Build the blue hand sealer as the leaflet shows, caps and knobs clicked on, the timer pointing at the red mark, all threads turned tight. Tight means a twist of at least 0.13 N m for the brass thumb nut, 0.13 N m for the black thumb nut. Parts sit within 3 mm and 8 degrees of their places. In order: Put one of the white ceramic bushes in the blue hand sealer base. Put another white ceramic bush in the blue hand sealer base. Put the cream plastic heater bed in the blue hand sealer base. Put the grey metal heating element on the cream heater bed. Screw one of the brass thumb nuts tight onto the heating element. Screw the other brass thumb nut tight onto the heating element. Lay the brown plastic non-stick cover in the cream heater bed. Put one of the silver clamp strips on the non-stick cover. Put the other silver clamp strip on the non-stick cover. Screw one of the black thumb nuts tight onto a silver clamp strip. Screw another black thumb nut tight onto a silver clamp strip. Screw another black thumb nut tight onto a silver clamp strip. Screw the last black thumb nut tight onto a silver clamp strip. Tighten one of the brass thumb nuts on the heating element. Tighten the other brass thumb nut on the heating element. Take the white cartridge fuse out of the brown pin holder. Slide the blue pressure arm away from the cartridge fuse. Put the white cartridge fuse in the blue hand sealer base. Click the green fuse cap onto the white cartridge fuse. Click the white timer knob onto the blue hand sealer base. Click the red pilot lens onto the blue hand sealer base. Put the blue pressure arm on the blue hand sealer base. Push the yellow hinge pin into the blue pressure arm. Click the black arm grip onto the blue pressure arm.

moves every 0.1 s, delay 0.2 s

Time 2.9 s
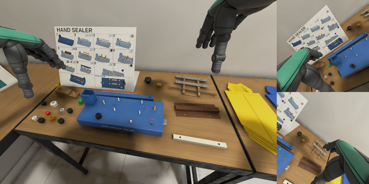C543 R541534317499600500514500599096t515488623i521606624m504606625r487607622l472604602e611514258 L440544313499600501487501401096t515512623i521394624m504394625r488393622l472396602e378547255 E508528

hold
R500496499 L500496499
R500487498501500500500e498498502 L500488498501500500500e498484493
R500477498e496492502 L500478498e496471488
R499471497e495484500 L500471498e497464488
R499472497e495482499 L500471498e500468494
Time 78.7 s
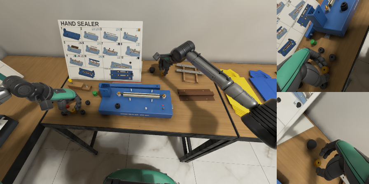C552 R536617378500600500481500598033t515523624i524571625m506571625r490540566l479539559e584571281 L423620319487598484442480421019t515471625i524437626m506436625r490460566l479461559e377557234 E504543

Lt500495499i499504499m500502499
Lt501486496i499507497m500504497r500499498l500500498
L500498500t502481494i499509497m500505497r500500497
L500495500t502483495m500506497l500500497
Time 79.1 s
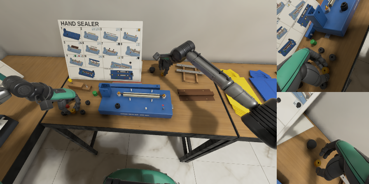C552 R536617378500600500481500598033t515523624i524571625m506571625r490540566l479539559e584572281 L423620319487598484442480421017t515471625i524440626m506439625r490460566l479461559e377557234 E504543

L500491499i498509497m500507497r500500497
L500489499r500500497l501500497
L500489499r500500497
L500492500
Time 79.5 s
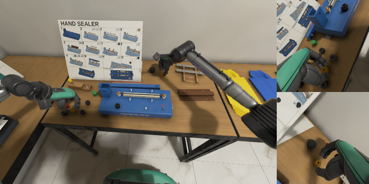C552 R536617378500600500481500598033t515523624i524571625m506571625r490540566l479539559e584572281 L423618319487598484442480421014t514469624i524440626m507439625r491460563l479461556e377557234 E504543

Lt503485495r499500497l500500498
hold
hold
L501493500i498510497r500499498l500499499
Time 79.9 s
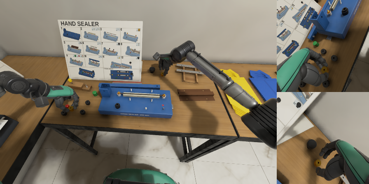C552 R536617378500600500481500598033t515523624i524571625m506571625r490540566l479539559e584572281 L423615319487598484442480421014t514469624i524440626m507439625r490460559l479461553e377557234 E504543

L502485501
L508473502
L514466504t503485496r500499499l500499499
L518470505500499500500
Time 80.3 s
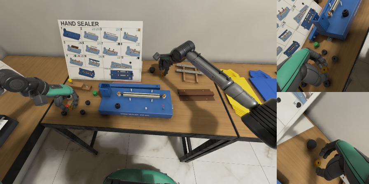C552 R536617378500600500481500598033t515523624i524571625m506571625r490540566l479539559e584572281 L423612319487598484442480421014t515469624i524440626m507439625r490460557l479460552e376555235 E504543

L519479506501499499500
L519484506r500498499l500499499e496461519
L518485506501499499500e497431523
Re501497501 L527482509501498499500t504483495m499508497e507412533
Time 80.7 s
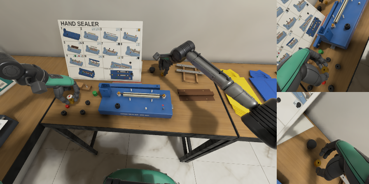C552 R536617378500600500481500598033t515523624i524571625m506571625r490540566l479539559e583571281 L431601322488598485443481420014t515469624i524440626m507439625r490459557l478459551e374544242 E504543

L540482512501499498500t504481494i498511496m499509496r499499500
L552483514502500497500t504479493i497512495m499510496
L552487515502499498500i497513495
L550490516503499498500
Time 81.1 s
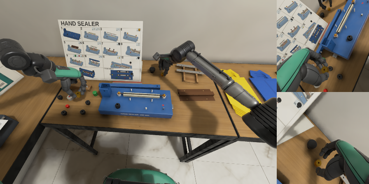C552 R537617379500600500481500598033t515523624i524571625m506571625r490540566l479539559e584571282 L444593326489599487443483420014t516468624i525440626m506440625r490457556l478458551e381513258 E504543

L550494516503499497500
L549500515503499497500
L546507514e534493535
L532520510502499498500e522509529
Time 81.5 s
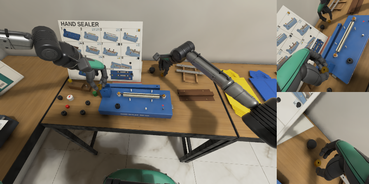C552 R536617379500600500481500598033t515523624i524571625m506571625r490540566l479539559e584571281 L465590333492599490444487418013t516468624i524440626m506440625r490457556l478458551e396501274 E504543

L516530506e511519522
L503528502
L499518500
L499508499t502479493
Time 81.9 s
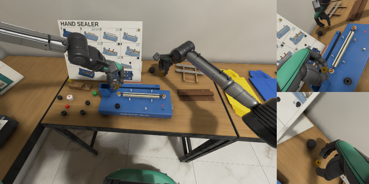C552 R536617378500600500481500598033t515523624i524571625m506571625r490540566l479539559e584571281 L477600336494599491444489418013t516468624i524440626m506440625r490457556l478458551e403506284 E504543

L500502500
hold
hold
hold
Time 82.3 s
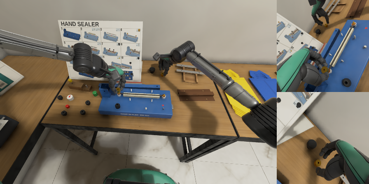C552 R536617379500600500481500598033t515523624i524571625m506571625r490540566l479539559e584571281 L477602337495600492444490418013t516468624i524440626m506440625r490457556l478458551e403507285 E504543

hold
hold
L499499500
hold
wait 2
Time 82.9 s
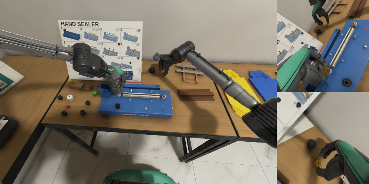C552 R536617379500600500481500598033t515523624i524571625m506571625r490540566l479539559e584571281 L476602337494600492444490418013t515468624i524440626m506440625r490457556l478458551e403507284 E504543

L500499500501500499500
L500500501501500498500
L500501500
L500502500
L500503500
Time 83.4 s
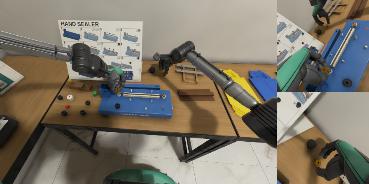C552 R536617379500600500481500598033t515523624i524571625m506571625r490540566l479539559e584571281 L476602337496600493444492417013t515468624i524440626m506440625r490457556l478458551e402507284 E504543

L500504500501500500500
L500504500
L500503500
L500502500t501479493m500509496
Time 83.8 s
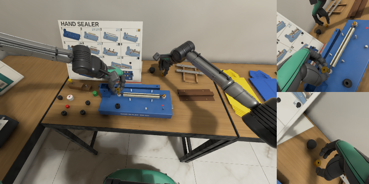C552 R536617379500600500481500598033t515523624i524571625m506571625r490540566l479539559e584571281 L476604337496600493444492417013t515468624i524440626m506440625r490457556l478458551e402508285 E504543

hold
hold
L500500500500508500500t501480493i498512496
L500500500500515500500t501482494i498511496m500508496
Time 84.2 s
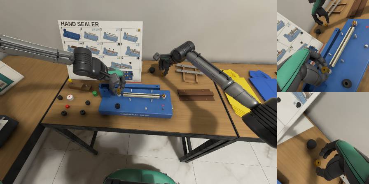C552 R536617379500600500481500598033t515523624i524571625m506571625r490540566l479539559e584571281 L476605337496600493444492417013t515468624i524440626m506440625r490457556l478458551e402509285 E504543

L500500500500519500500t501483495m500507497
L500500500500519500500t501484495i497510497
L500499500500519500500t501485495m499507497
L500499500500519499500i498509497
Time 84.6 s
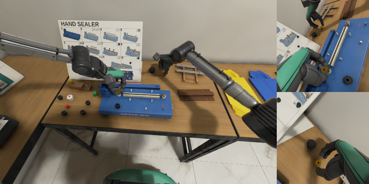C552 R536617379500600500481500598033t515523624i524571625m506571625r490540566l479539559e584571281 L477605337494600494428492431014t515469624i525440626m507440625r490457556l478458551e403507285 E504543

L500499500500520499500
L500499500500520499500
L501499500500520499500t501486496
L501499500501520500500e498514503
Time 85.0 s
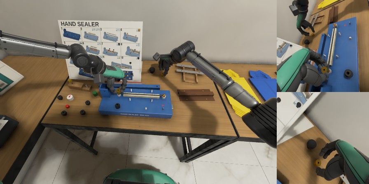C552 R536617379500600500481500598033t515523624i524571625m506571625r490540566l479539559e584571281 L477605337493600495412492453014t515469624i524440626m506440625r490457556l478458551e399515285 E504543

L501499500501519500500m500506498e502508504
L501499500500519500500e506503506
L500499500500519499500
L500500499500520499500e507504507
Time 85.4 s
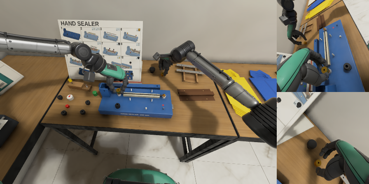C552 R537617378500600500481500598033t515523624i524571625m506571625r490540566l479539559e584571281 L477605337492600497403492478014t515469624i524440626m506440625r490457556l478458551e399519286 E504543

L500500499501520500500
L501500500500519500500e510501508
L501499500500519500500
L501499500500519500500
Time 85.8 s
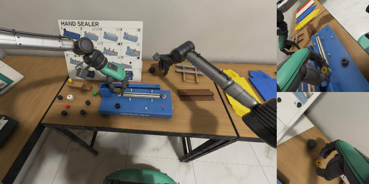C552 R536617378500600500481500598033t515523624i524571625m506571625r490540566l479539559e584571281 L477605337492600500400492506014t515469624i524440626m506440625r490457556l478458551e402521289 E504543

L500500500500519500500
L500500500500519500500
L500500499500519500500
L500500499500519500500t500489497i498507498m500504498
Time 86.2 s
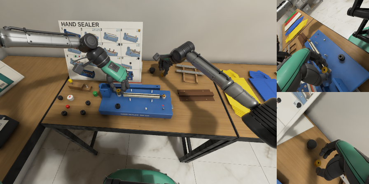C552 R536617379500600500481500598033t515523624i524571625m506571625r490540566l479539559e584571281 L477605337493600502406492532014t515469624i524440626m506440625r490457556l478458551e406524292 E504543

L500500500500519500500t500496499i499502499m500501499
L501500500500518500500t500501500i500499500m500499500
L500500500500511500500t500501500i500499500m500499500
L500500500t500502500i500499500m500498500
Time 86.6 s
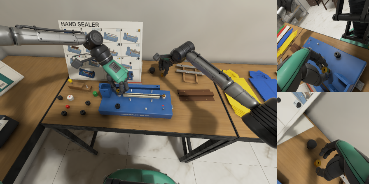C552 R536617379500600500481500598033t515523624i524571625m506571625r490540566l479539559e584571281 L477605337493600504418493557015t516470624i524439626m506439625r490457556l478458551e411524296 E504543

L500500500500501500500t500502500i500498500m500497500
Lt499505500i500493500m500494500r500501501l500501501
Lt499503500i500494499r500500503
Lt500501500r500501504l501502505
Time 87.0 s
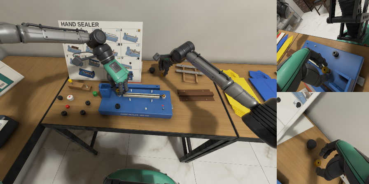C552 R536617379500600500481500598033t515523624i524571625m506571625r490540566l479539559e584571281 L477605337494600504422493562021t516473625i524437626m506437625r490457556l478458551e412524296 E504543

Lt500499500i499499500l501501503
L499500499500500498500r500503504l501501506
L499500499499500497500i500501500r500502504
L499501500498500496500i500501500r500501505l500501504
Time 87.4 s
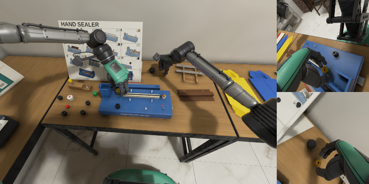C552 R536617379500600500481500598033t515523624i524571625m506571625r490540566l479539559e584571281 L477605337494600504422493562028t515475625i524432625m506433625r490458560l478460555e412524296 E504543

L499501500498497496500r500500502l500500502e499497499
L499501500499479497500r500500502
L500500499500460499500
L499499499500450499500
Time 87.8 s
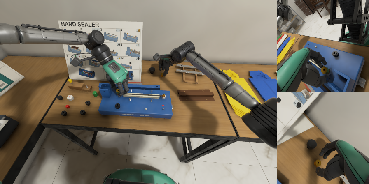C552 R536617379500600500481500598033t515523624i524571625m506571625r490540566l479539559e584571281 L477606337499600502420498559027t515474625i524432626m506433625r490460565l478461559e410523295 E504543

Re500500501 L500499499500448499500e479475478
L501499499500448500500
L501499499500450500500
L500499500501461500500
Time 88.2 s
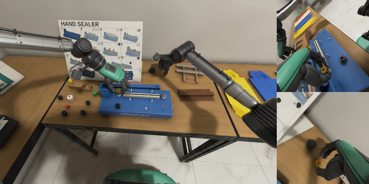C552 R537617379501600500481500598033t515523624i524571625m506571625r490540566l479539559e584571282 L477606337500600501400500493027t515474625i524433626m506433625r490460566l478461560e402513286 E504543

L498499501501473500500
L499499501501485500500e519480500
hold
hold
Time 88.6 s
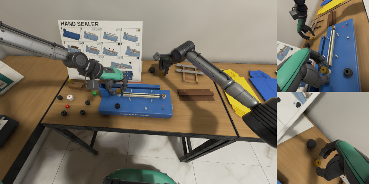C552 R536617379500600500481500598033t515523624i524571625m506571625r490540566l479539559e584571282 L476605337499600502416500446027t515474625i524433626m506433625r490460566l478461560e412497285 E504543

hold
hold
hold
hold
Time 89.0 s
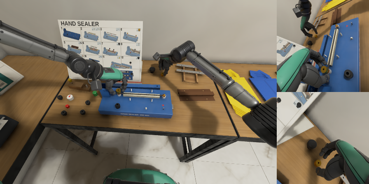C552 R536617378500600500481500598033t515523624i524571625m506571625r490540566l479539559e584571281 L477605336500600502417501444027t515474625i524433626m506433625r490460566l478461560e412497285 E504543

hold
hold
Le496504500
Le490508499
Le486512498
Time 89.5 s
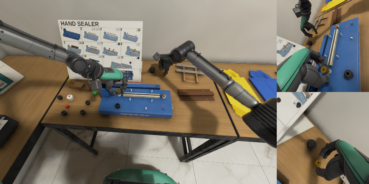C552 R536617378500600500481500598033t515523624i524571625m506571625r490540566l479539559e584571281 L477605336499600502417501445027t515474625i524433626m506433625r490460566l478461560e411497285 E504543

L500500499e484515498
Le480521497
L501499500500499500500e478524496
L500501500499493500500e485517497
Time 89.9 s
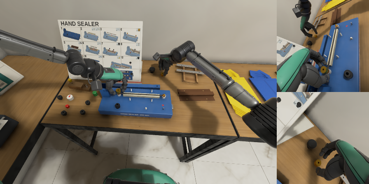C552 R536617379500600500481500598033t515523624i524571625m506571625r490540566l479539559e584571281 L477605336499600502417501444027t515474625i524433626m506433625r490460566l478461560e405504284 E504543

L500500500499486500500e490510497
L500499500500482500500
L501499500501481500500
L500500500501477500500
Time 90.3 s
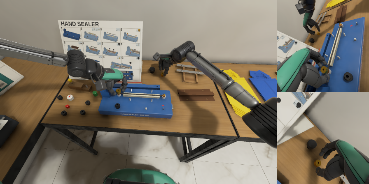C552 R536617379500600500481500598033t515523624i524571625m506571625r490540566l479539559e584571281 L477606336499600501427500431027t515474625i524433626m506433625r490460566l478461560e399510283 E504543

L500500500500468500500e500512505
L500500500500459500500t500494500i500505500m500505500
L501499500501456500500i500506500
L501500500501470500500t500494500i500506500m500505500
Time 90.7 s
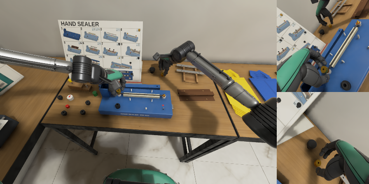C552 R537617379500600500481500598033t515523624i524571625m506571625r490540566l479539559e584571281 L477605337499600501463501407024t515473625i524434626m506434625r490460566l478461560e399516285 E504543

L501500500500506500500t500498499i500501499m500501499
L500500500499536500500t501494498i500502499m500502499r500500499l501500499
L499500499499547500500t501489496i499503498m500503498r500500497l501500497
L500500499499546500500t500488497i499504499m500504499e506473494
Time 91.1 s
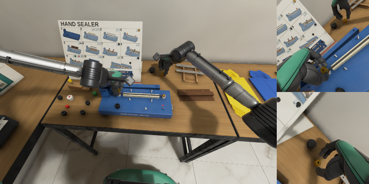C552 R536617379500600500481500598033t515523624i524571625m506571625r490540566l479539559e584571281 L477606337499600501465501406017t516470624i524439625m506437625r490460566l478461559e399516285 E504543

L500499500500535499500t499490497m500505498r500500497l501500497e519465500
L500498501500523499500t499492498i499505499r500500497e523469503
L500498501501515500500t499493498i500504499m500504499l500500498
L500499502501513500500t499494498i500503499m500503499r500500497l500500498
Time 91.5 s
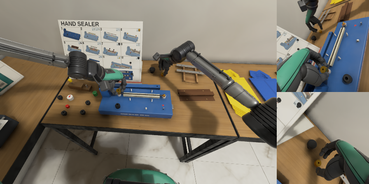C552 R536617378500600500481500598033t515523624i524571625m506571625r490540566l479539559e584571281 L477606336499600501424500435015t516468624i523439625m506438625r490460562l479461556e404504284 E504543

L501499501501514500500t499492498l500500498e486518499
L501499500500514499500t499490497i499503499m500503499r500499497l500499498
L500499500500514499500t499489497i499503499l500499498
L500499501500516500500
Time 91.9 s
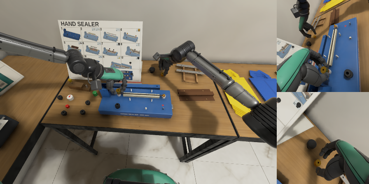C552 R537617379500600500481500598033t515523624i524571625m506571625r490540566l479539559e584571282 L477606337499600502413500451015t516469624i524440625m506439625r490460559l478460553e401509284 E504543

L501499500500526500500r500499499l500499498
L501498500500536500500t498490497
L500499501499543500500t498489497r500499499l500499499e510521514
L500499501499549500500e527502523
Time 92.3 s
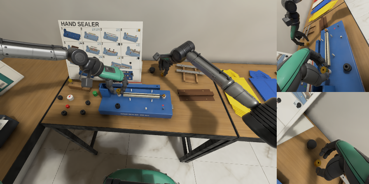C552 R537617379501600500481500598033t515523624i524571625m506571625r490540566l479539559e584571281 L477606337499600502400499491015t516469624i523439625m506439625r490459557l478459551e396523284 E504543

L501499500500553500500t499495498i500502499m500502499
L501499500500555499500t500501500i500501500m500501500
L501500500499545500500t500501500i500499500m500499500r500500501
L501499500499525500500t500501500m500498500
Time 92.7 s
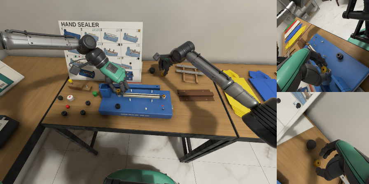C552 R537617379500600500481500598033t515523624i524571625m506571625r490540566l479539559e584571282 L477606337500600502415499553016t517470624i524439625m506439625r490458556l478458551e409524294 E504543

Lt499502500i500498500m500497500
Lt499502500i500498500m500497500
Lt499502500i500498500m500497500
hold
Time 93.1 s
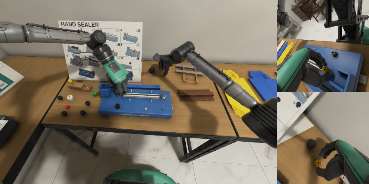C552 R536617379500600500481500598033t515523624i524571625m506571625r490540566l479539559e584571281 L477606337501600501429499570022t516473624i524437625m506436625r490458557l478458551e415524297 E504543

L500500500500498501500i500498500m500498500r500500502l501502502
L500500500500481501500i500498500r500500504l500501502
L499499500500460500500t499500500i500498500r500501503l500502505e471489482
L499498499501448499500r500503504l500501503
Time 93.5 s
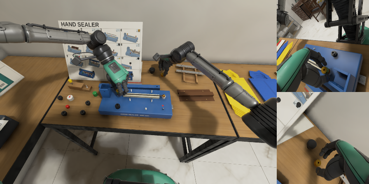C552 R536617379500600500481500598033t515523624i524571625m506571625r490540566l479539559e584571281 L477606337499600501422499563025t516474624i524434625m506433625r490459559l478460552e413523296 E504543

L499499499501446500500r500502504
L500499499500446500500r500500502l501500502
L502499499500447499500r500500502
L501499500501455499500r500500502
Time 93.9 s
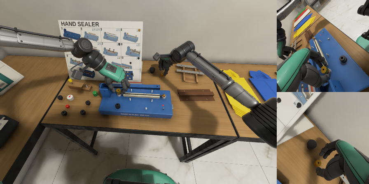C552 R537617379500600500481500598033t515523624i524571625m506571625r490540566l479539559e584571282 L477606337499600501401499483026t515474624i524433625m506433625r490461564l479461556e402514287 E504543

L499499501501466500500i500499501r500500502l500500502e533454498
L498499501500479500500r500499501e525472500
Ll500500502
hold
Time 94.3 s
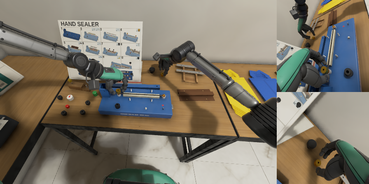C552 R536617378500600500481500598033t515523624i524571625m506571625r490540566l479539559e584571281 L476606337499600502416500446026t515474624i524432626m506433625r490461566l479461558e411498285 E504543

L500500500
hold
hold
hold
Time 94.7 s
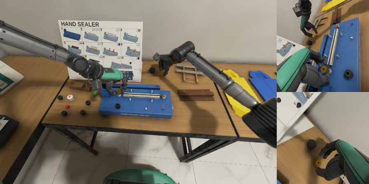C552 R536617379500600500481500598033t515523624i524571625m506571625r490540566l479539559e584571281 L477606337500600501417500444027t515474624i524432626m506433625r491460566l479461559e412497286 E504543

hold
hold
Le496503499
Le492506499
Le490509499
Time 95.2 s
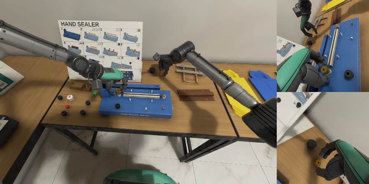C552 R536617379500600500481500598033t515523624i524571625m506571625r490540566l479539559e584571281 L477605337499600502417500444027t515474624i524432626m506433625r490460566l479461559e412498285 E504543

Le486512498
L500501499e482519498
L501499499e478522496
L500500499500498500500e480523496
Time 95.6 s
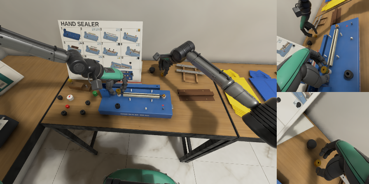C552 R536617379500600500481500598033t515523624i524571625m506571625r490540566l479539559e584571281 L477605337499600501417500444027t515474624i524432626m506433625r491460566l479461559e406503285 E504543

L500500499500491500500e485517496
L500500499500484500500
L501499500501481500500
L501499501501480500500
